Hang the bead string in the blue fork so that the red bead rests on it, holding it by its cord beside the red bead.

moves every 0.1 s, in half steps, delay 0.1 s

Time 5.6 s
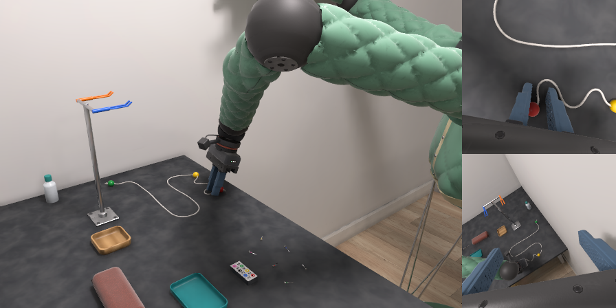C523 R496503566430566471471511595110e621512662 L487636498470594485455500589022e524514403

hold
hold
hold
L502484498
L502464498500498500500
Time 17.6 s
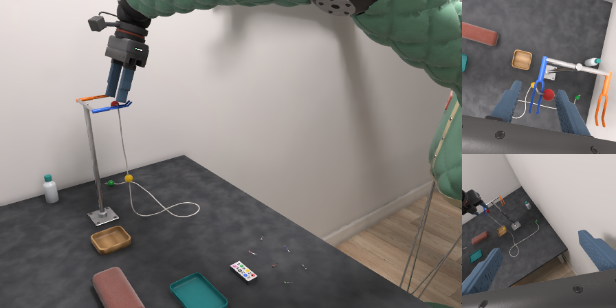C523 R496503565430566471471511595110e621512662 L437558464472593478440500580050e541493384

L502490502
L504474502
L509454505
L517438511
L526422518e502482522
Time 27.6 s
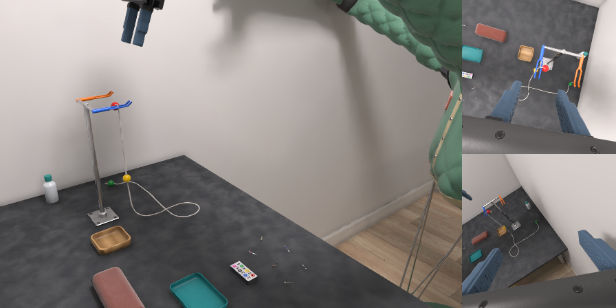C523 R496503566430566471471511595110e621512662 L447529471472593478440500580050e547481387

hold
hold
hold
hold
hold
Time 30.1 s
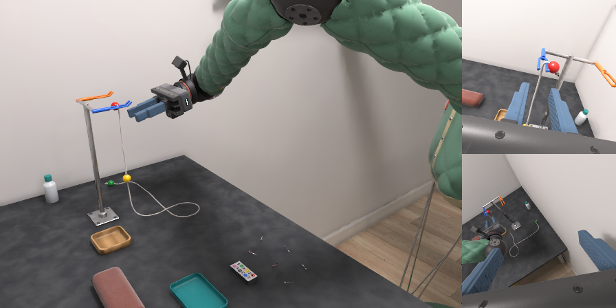C523 R496503566430566471471511595110e621512662 L442570469422521441440500580029e532497399

L471504472
L476504478500500500497
L480502484
L489500491
hold
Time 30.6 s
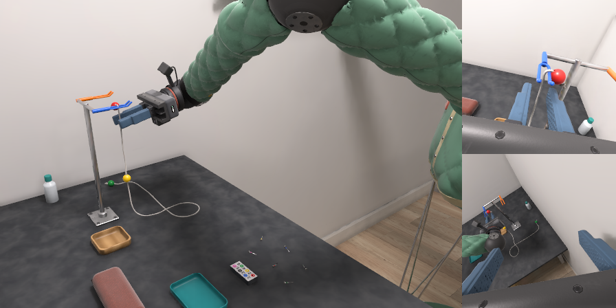C523 R496503566430566471471511595110e621512662 L435572464422521441440500580023e531499397

hold
L504496500500500502497
L504496500500500502496
hold
L502496500500500500497
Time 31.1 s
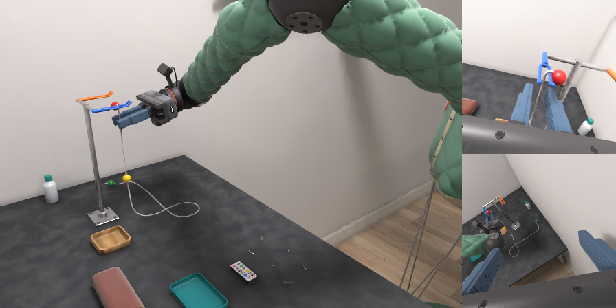C523 R496503566430566471471511595110e621512662 L435572463422520441440500580019e531500397

hold
L502496500500500500497
hold
L502498500500500500497
hold
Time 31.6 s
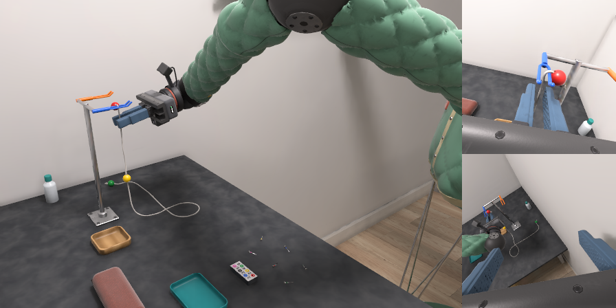C523 R496503566430566471471511595110e621512662 L435572464422520441440500580010e531499397

L502496498500500500497
L502496498
L502496500500500500497
hold
hold
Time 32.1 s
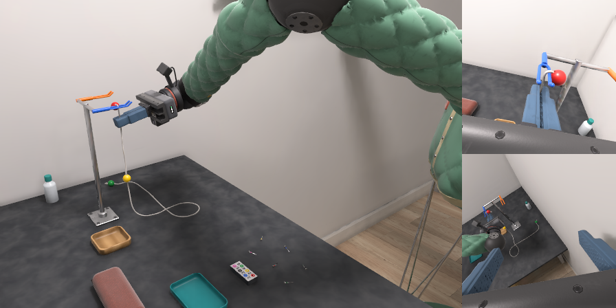C523 R496503566430566471471511595110e621512662 L435572464422520441440500580001e531499397

L504498498
L504502498
L502506500500500500509
L502508500
L502510500500500500509
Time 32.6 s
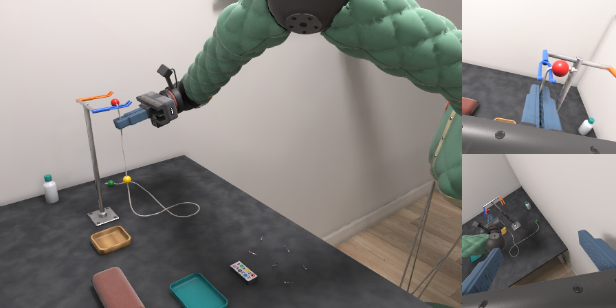C523 R496503566430566471471511595110e621512662 L435573464422520441440500580002e531500398

L502508500
L502506500
hold
L502502498
L502502498
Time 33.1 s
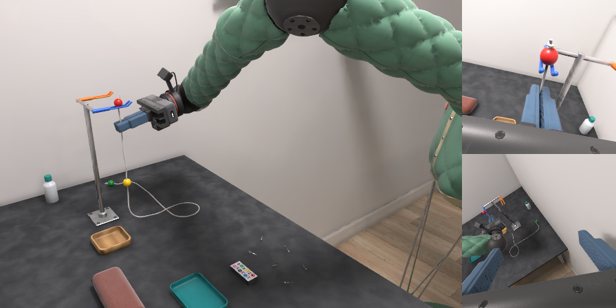C523 R496503566430566471471511595110e621512662 L435575464422520441440500580003e531501398

hold
hold
hold
hold
hold
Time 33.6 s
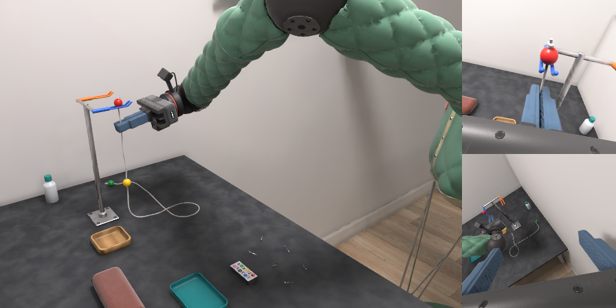C523 R496503566430566471471511595110e621512662 L435575464422520441440500580003e530501398

hold
L502502498502500500538
hold
hold
hold
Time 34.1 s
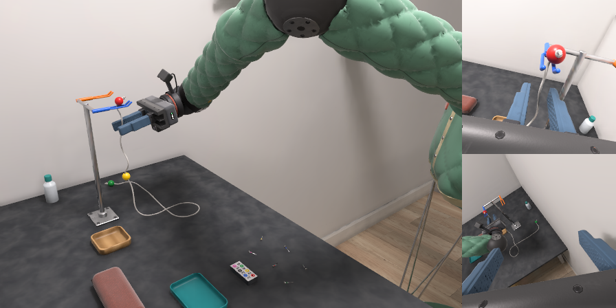C523 R496503566430566471471511595110e621512662 L435576464422521441440500580037e530501398

L504494500
R504496500 L513492507
L524490516
L534488525
L543486530e492504523
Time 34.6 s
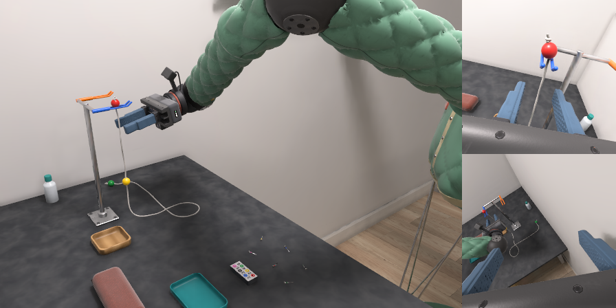C523 R496503566430566471471511595110e621512662 L438575466422521441440499580041e531500398

L549484536e490508519
L556484539e487516517
L562482545e484522518
L567482548e482528520
L558480543e482526520
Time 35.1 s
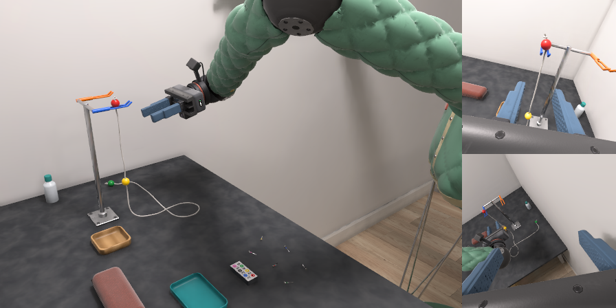C523 R496503566430566471471511595110e621512662 L452571476422521441440499580041e530501400

L547484534e482528518
L528490518e485522513
L510496505
hold
hold
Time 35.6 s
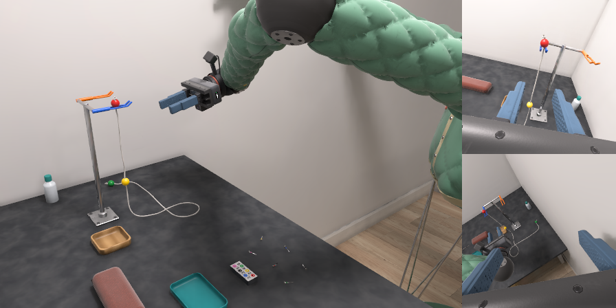C523 R496503566430566471471511595110e621511662 L461569483422521441440500580041e528504402

hold
hold
hold
L500498498
hold
